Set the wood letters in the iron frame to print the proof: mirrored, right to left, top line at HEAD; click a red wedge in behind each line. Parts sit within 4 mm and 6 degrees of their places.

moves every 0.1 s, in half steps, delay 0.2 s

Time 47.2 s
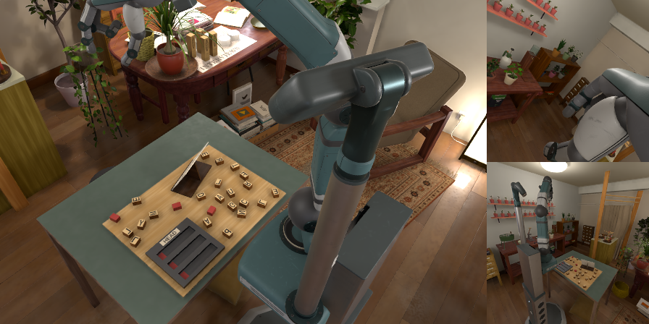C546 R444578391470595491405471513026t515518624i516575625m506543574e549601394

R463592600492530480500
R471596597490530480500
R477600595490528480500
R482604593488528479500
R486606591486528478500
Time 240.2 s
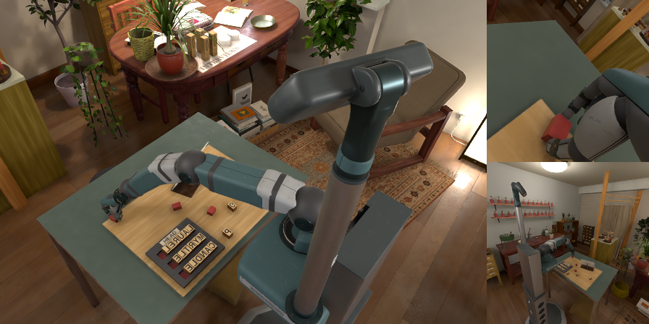C546 R380799467499600498411500545018t515524624i515570625m506543573e469688431

R506502507468552525500
R507504503468552529500
R508504502472546531500
R508500502477536529500
R504474502494510508500
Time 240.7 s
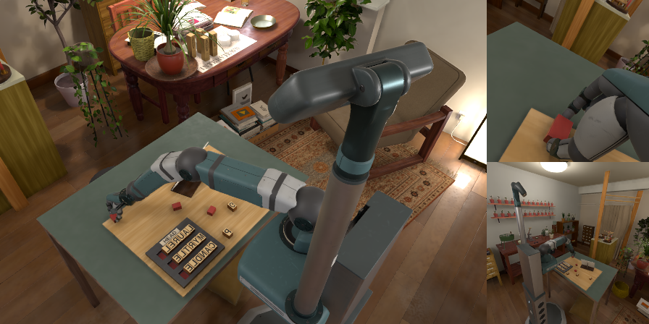C546 R380799467477595480433500574017t515524624i515570625m506543569e469687432

R501446498511482485500
R521442479516470476500
R549456457512474479500
R570474440505482485500
R585490428501490489500
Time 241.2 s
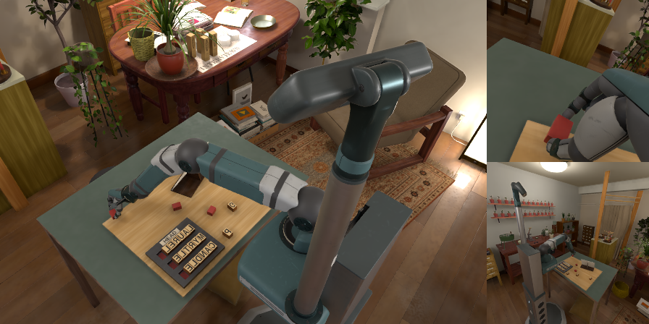C546 R383791465475594479435500576017t515524624i515570625m506543569e470676432

R594498423497494492500
R597500422497494492500
R595500421497492492500
R593502420497492492500
R593504420497492492500
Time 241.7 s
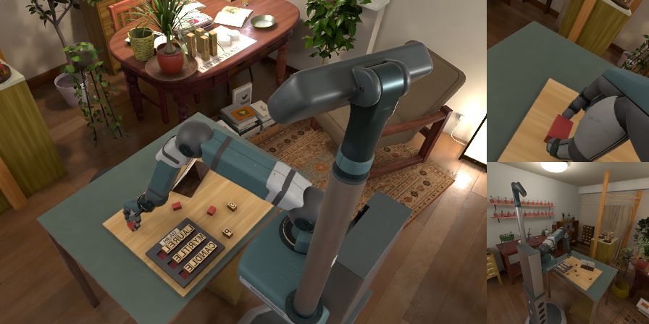C546 R406788448485596478428505569017t515524624i515570625m506543569e473657427

R589506425497492492500
R570514440496494494500
R548520461498496495500
R521516479
hold
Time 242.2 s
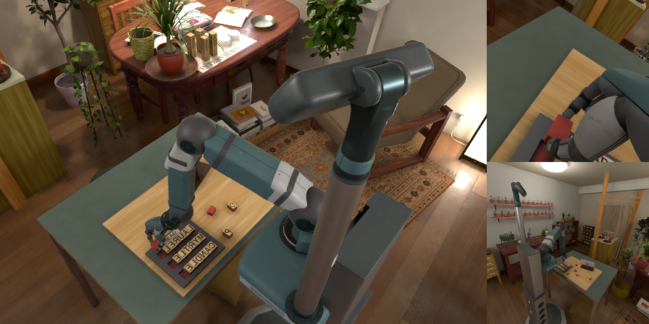C546 R430789429493597475424511564017t515524624i515570625m506543569e474650421

hold
hold
R502510501498500499500
R502520501499502497500
R501522503
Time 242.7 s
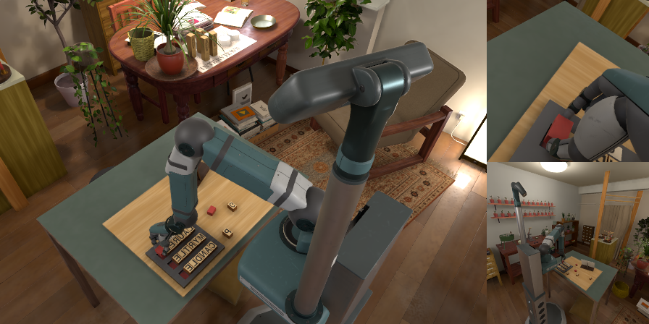C546 R432791426494597474423512563017t515524624i515570625m506543569e473651420

R501518503
R502512501
R499506502
R498504504
R498504504499502502500
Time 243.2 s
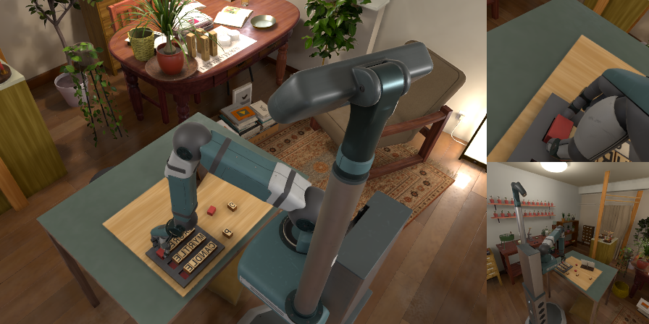C546 R433796427495596474424513563017t515524624i515570625m506543569e471655421

R499506502501502507500
R503506499505500513500
R505504498506500516500
R505502498506500516500
R504502497504500511500
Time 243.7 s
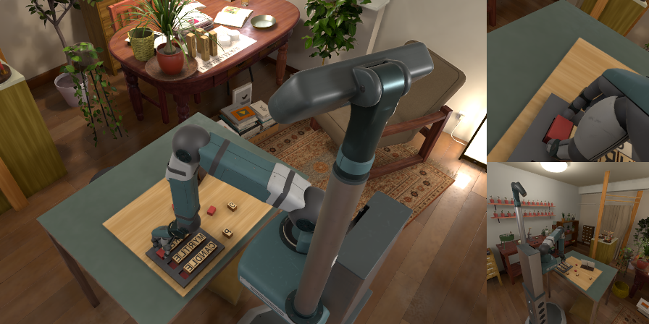C546 R433797427489596476424507564018t515523624i515569625m506543568e470657421

hold
R500500500
hold
Rt500503500
Rt500501500i500499500
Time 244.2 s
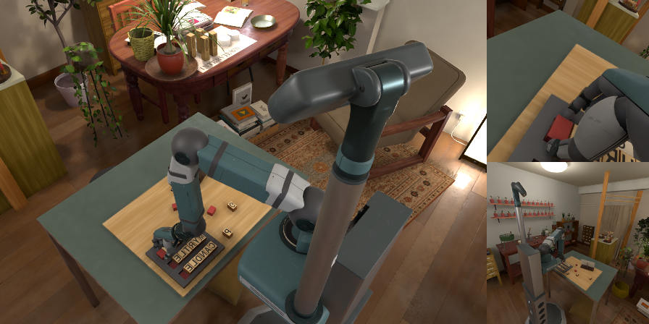C546 R433798427483596478423501564018t515524624i515569625m506543568e470660422

Rt500499500i500501500
R500498500501498498500t500498500i500503500
R500496500i500502500
R500480500500500500500
R503464499t500499500m500500501
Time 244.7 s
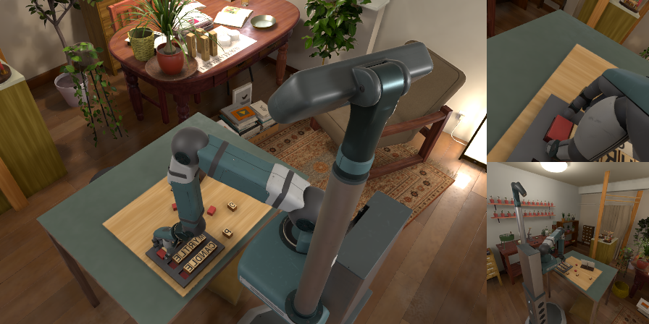C546 R433798427484596478423501564020t514522624i515571625m506543568e470660422

R511466492498498495500i500501500m500500503
R518478486496498489500m500500504
R519494483495498487500m500500504
R519504483497498488500t501499500i500501500
R512512488497498492500
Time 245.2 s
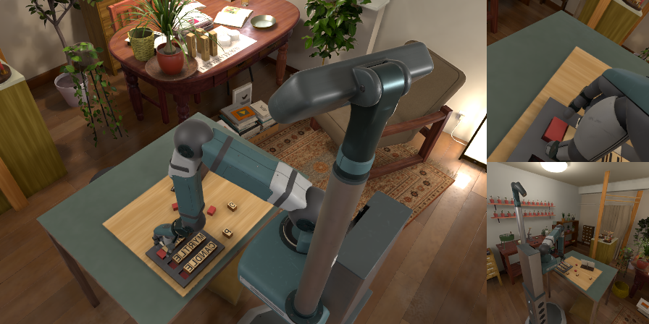C546 R436791425488596476423506563022t514521624i515573625m506543572e472652420

R504518495m500501501
R501516498
R500512500
R500510500
R500512500
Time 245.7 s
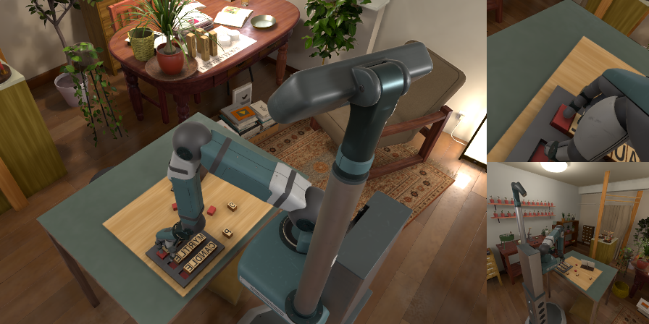C546 R438795423493596475422511562023t515520624i515574625m506544574e471653419

R501516498i500501501
R502520496
R504524495
R504526495i500505502
R503526493i499507502
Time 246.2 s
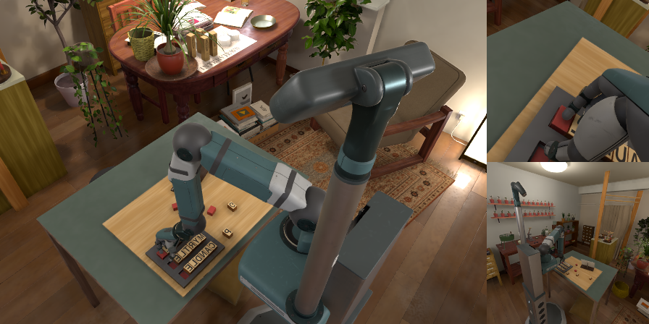C546 R437795423491597476422509562021t515520624i516569624m506544574e471655420

Ri499509502
Ri498510502
Ri498512502
R506520492i498513502
R506496492i497514502
R509472500499498493500i497514502
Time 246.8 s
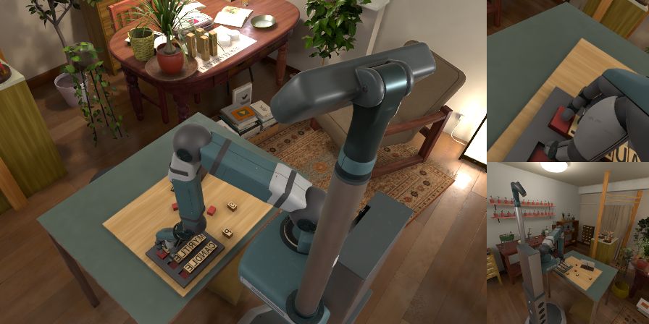C546 R437796424490597476422508562021t515520624i516568624m506544574e471655420

R519460529506496492500i498510501
R540462556512492488500t500501500i501498500
R553478580517488484500t500505500i502492499m500500499
R560492593518486480500t500502500i501503499m500499500
R562498598518486480500i500494499
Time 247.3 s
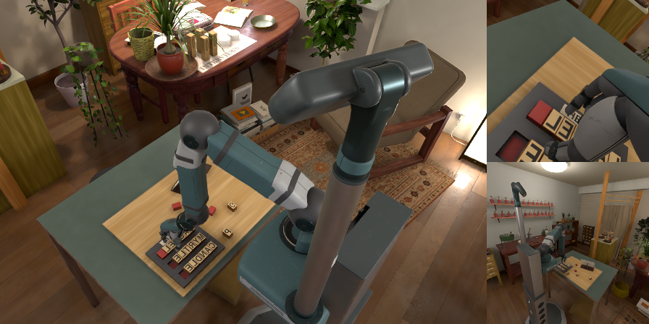C546 R444788431499598482420510559026t515521624i514580626m506544574e476647423

R563500601517486479500t500501499
R565500602515486478500t500503499i500492499m500500498
R565500602514484480500t500499500i500499500m500501500
R565502602512484479500t500502500i501498500m500501499
R563506596509484480500t500498501i500499501m500500501
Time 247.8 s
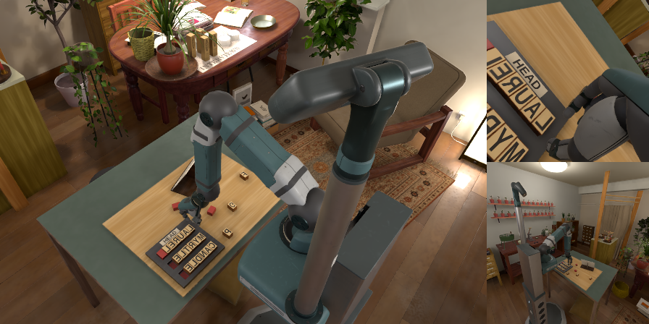C546 R461788458519598497415517550018t515524624i515573625m506543573e487644438

R551514575508486484500t500502500i500497500
R535518552505490489500t500498500i500499500
R518514526
hold
R503500504
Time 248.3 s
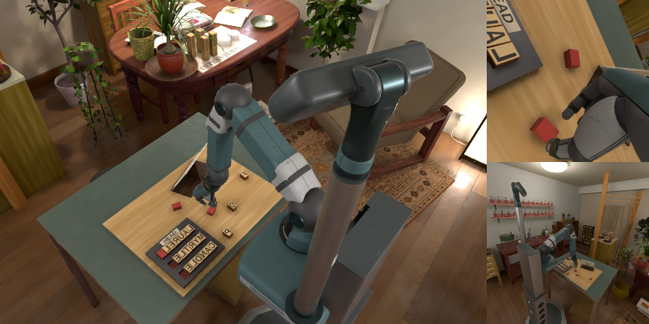C546 R473791477532595507413526541018t515524624i515571625m506543574e496646450

hold
hold
hold
R500518500
R500534500t500504500i500495500
R500540500500502500500
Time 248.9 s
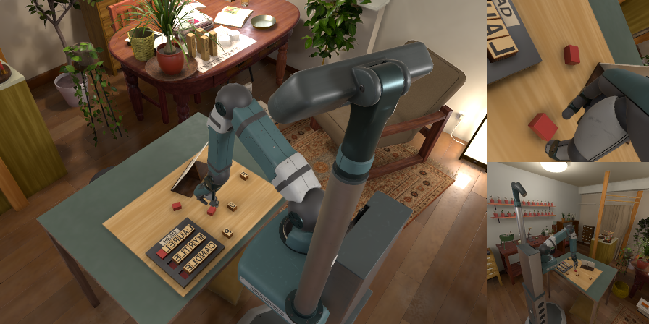C546 R474791478532595507413526541020t515522624i516571625m506543574e496647451

R499536502i500495500
R500522500t500503500i500495500
Rt500503500i500495500
R498500499500500500500t500503500i500495500
Rt500501500i500498499
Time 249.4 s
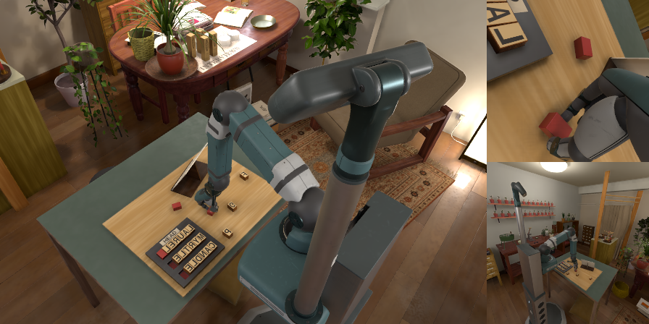C546 R474799478532595507413526542013t515526624i516565625m506543574e494655454

Rt500503499i500497498m500500498
Rt500505499i500495499m500500497
R501496498m500500497
R501472498m500500497
R500446496499494497500
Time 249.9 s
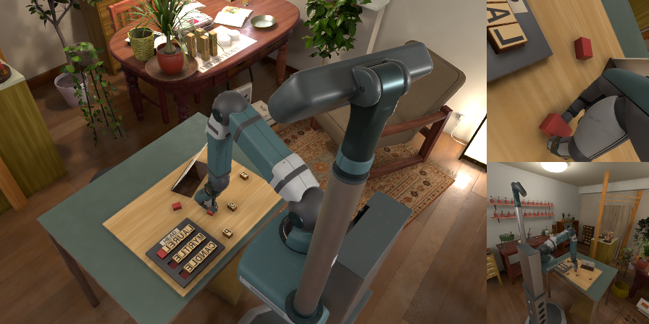C546 R474799478532595507413526542011t515527624i515563625m507543572e494655454

R494446480499464484500m500500498
R490462460499434471500
R488484450497416463500
R490506451496414467500
R493526463496434476500
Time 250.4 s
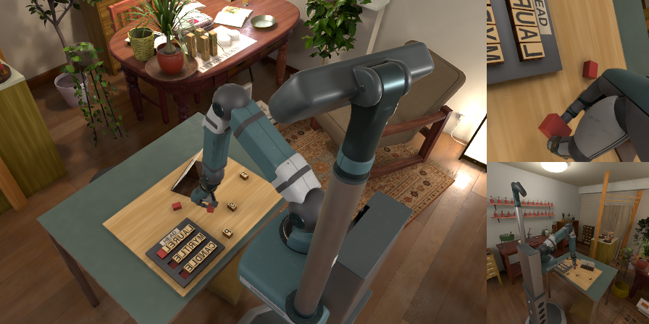C546 R473789472541589519409539512011t515527624i515563626m507543569e494645448

R495540478498460486500
R499546488498482495500
R500542496
R501524498
R498508499
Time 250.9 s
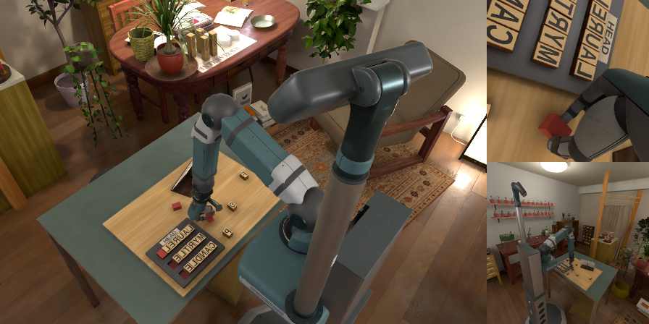C546 R472797466543583535419553473011t515527624i515563626m507543569e487651445

hold
hold
Rt500503499i500497499
Rt500501500i500499500
R502498501t500499500i500501500
R502496501t500497500i500503500
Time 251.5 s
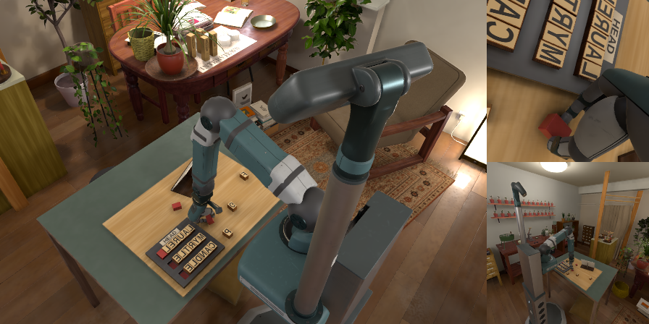C546 R472799466543583535419553474012t515526624i515563626m507543569e486654446

R500496500t500495500i500506500
R500490500498500499500t500498500i500508500m500500502
R500470500499498497500i500505500m500499503
R498450499496490494500t500497500i500505499m500500505
R496452500486464478500t500494500i500506499m500500502
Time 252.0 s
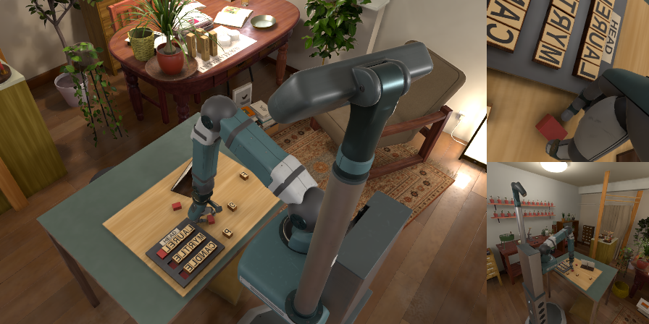C546 R472797466543583535420553474019t515523624i515570626m507543570e487652446

R492468498473438463500m500501502
R489486499462424458500
R491496500455420459500
R493498501448422464500
R493498501444424469500
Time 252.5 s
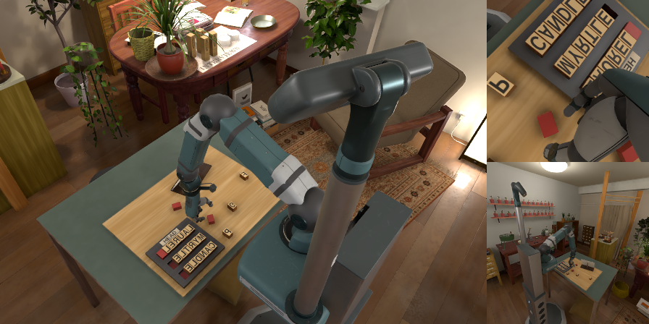C546 R470788466547579539458559432027t515518624i515576625m507544573e486650443

R493502501435428474500
R491506500433436477500
R491516500445454485500
R494524499462472491500
R498520499480486495500
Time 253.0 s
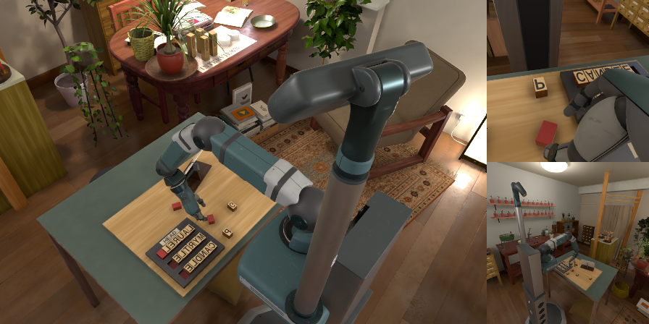C546 R468789466545586523525513404028t515517624i515576625m507544574e480671446

hold
hold
R501500498500500500500
hold
R502502501
R512512503499502502500
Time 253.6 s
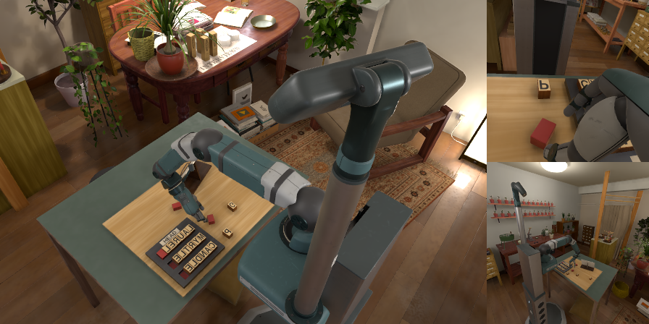C546 R468792466546587516534500406028t515517624i515576625m507544574e479682447

R524524505498502504500t501506500i500496500
R528532507499504502500
R523530507501504503500t500505500
R514520502t500504500i500497500
R504506500500502500500t500504500i500497500
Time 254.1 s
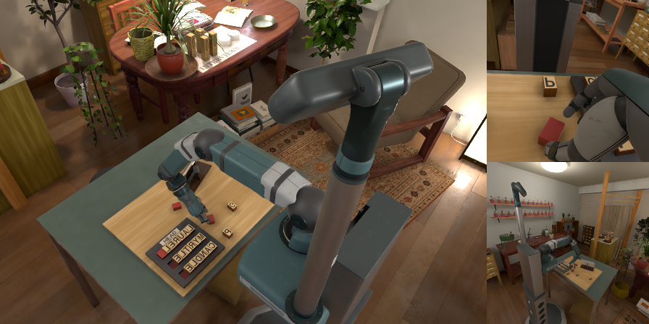C546 R472797467545588515532499405022t515521624i515573625m507544574e480684449

hold
R500500500t500501500i500500501
Rt500502499i500497500m500500499
Rm500500497
R500494500t500504499i500495499
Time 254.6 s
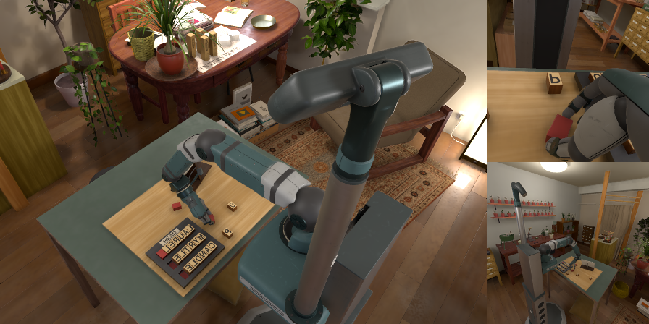C546 R474799467545588514531500405018t515525624i515572626m507544574e481685450

R499470497500500500500m500500497
R494446490500496500500m500500497
R475446459501488503500
R458462425505476504500
R443480400505468504500
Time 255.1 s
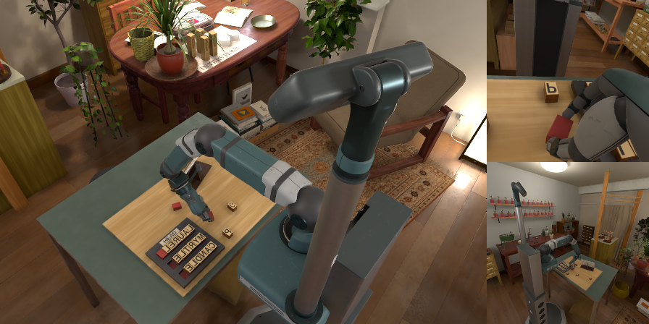C546 R472792465544588515533500405017t515525624i515571625m507544569e481679449

R439492391504464506500
R437498390503464508500
R439500391503464508500
R439500391503464508500
R441504397500466509500
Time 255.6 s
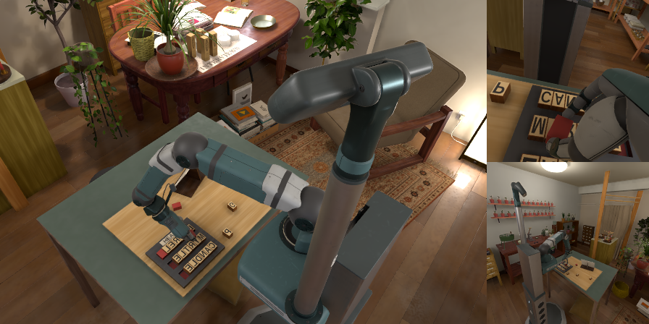C546 R456788438532590531560507420017t515525624i515571625m507544568e469669427

R454512420501474507500
R469518450500484504500
R483514479498492504500
hold
hold
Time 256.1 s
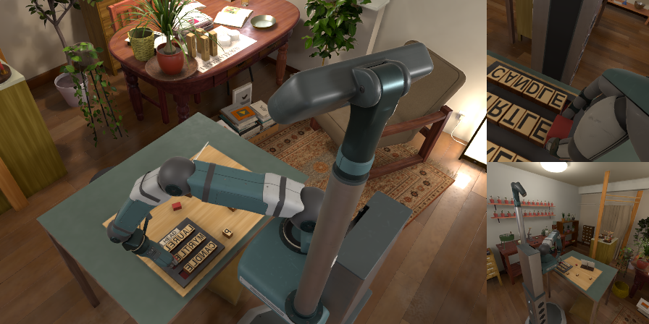C546 R443791416518590538576512436017t515525624i515571625m507544568e463670406

hold
hold
R500500500500500500500
R501504498
R503512499501502498500
R504518502502504496500
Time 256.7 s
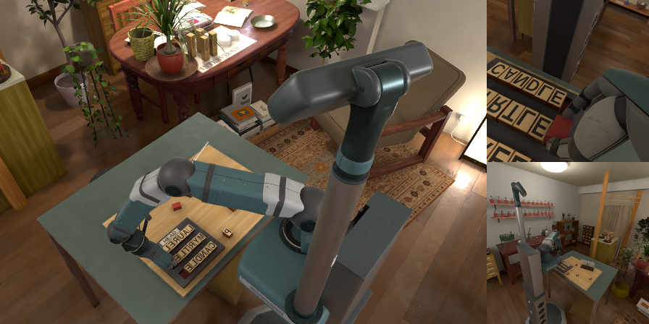C546 R443791416517591538577512437017t515525624i515571625m507544568e463671405

R501520503
R501516503
R502510501
R501504498
R504502495
